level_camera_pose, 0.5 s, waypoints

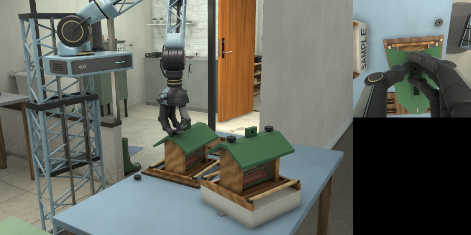R -15 408 1385, -1 100 1, -75 -1 66, 21, tips 0 -16 175, 30 1 172, 0 28 180, -30 0 172. Base. Camera 609, -1 25 97, 100 3 0
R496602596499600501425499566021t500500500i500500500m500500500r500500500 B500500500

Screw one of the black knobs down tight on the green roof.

R496602597500600500425500566023t500499500i500501500m500501500
